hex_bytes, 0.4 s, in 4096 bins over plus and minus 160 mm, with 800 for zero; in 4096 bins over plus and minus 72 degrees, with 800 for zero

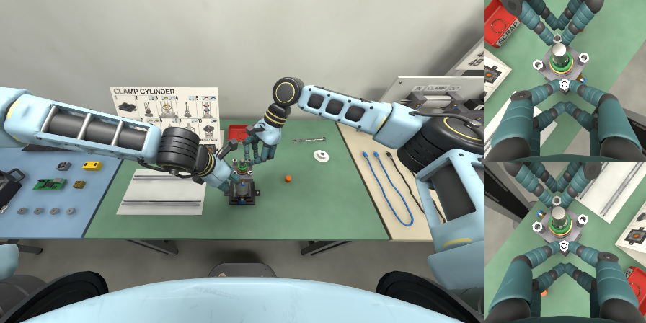R 38 432 322, -35 90 -26, -60 -1 80, 7, tips 19 -13 130, 19 10 130, -19 5 128, -19 -6 128. L -38 434 250, 35 90 26, 60 0 -80, 7, tips 18 11 129, 19 -13 130, -19 -5 127, -19 5 127. Base. Head 0 54. Camera 621, 0 81 58, 100 0 0

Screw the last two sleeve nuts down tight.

8087ED8027CD80586CE4A7FF7198518009418988008F88768007078757FD7EF7FC7CC809871E498008C584F8006A48A380071886D8008F4873800800800800800
